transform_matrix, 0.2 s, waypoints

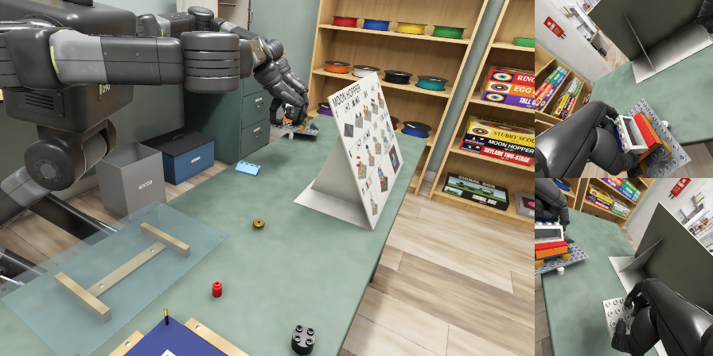R 548 112 866, 0 0 -100, 99 13 0, 15, tips 17 25 107, 17 67 108, 6 44 65, -10 42 57, -22 41 53. L 587 361 841, 4 -1 -100, -98 22 -4, 30, tips 18 -15 124, 16 -75 125, 7 -45 62, -10 -43 56, -22 -42 51. Base. Camera 492 -760 1173, 1 87 -49, 100 3 8
right matrix: -0.127 0.992 0.003 0.548 0.992 0.127 0.002 0.112 0.002 0.003 -1.000 0.866; gripper: 0.015; thumb: 0.017 0.025 0.107; index: 0.017 0.067 0.108; middle: 0.006 0.044 0.065; ring: -0.010 0.042 0.057; little: -0.022 0.041 0.053
left matrix: -0.218 -0.975 0.036 0.587 -0.976 0.218 -0.007 0.361 -0.001 -0.036 -0.999 0.841; gripper: 0.030; thumb: 0.018 -0.015 0.124; index: 0.016 -0.075 0.125; middle: 0.007 -0.045 0.062; ring: -0.010 -0.043 0.056; little: -0.022 -0.042 0.051
base: 0.000 0.000 0.000

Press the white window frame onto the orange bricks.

right matrix: -0.127 0.992 0.003 0.548 0.992 0.127 0.001 0.113 0.001 0.003 -1.000 0.865; gripper: 0.001; thumb: 0.017 0.027 0.106; index: 0.018 0.063 0.106
left matrix: -0.212 -0.977 -0.001 0.582 -0.977 0.212 -0.004 0.364 0.004 0.000 -1.000 0.825; gripper: 0.015; thumb: 0.016 -0.026 0.123; index: 0.016 -0.064 0.123; little: -0.021 -0.042 0.051
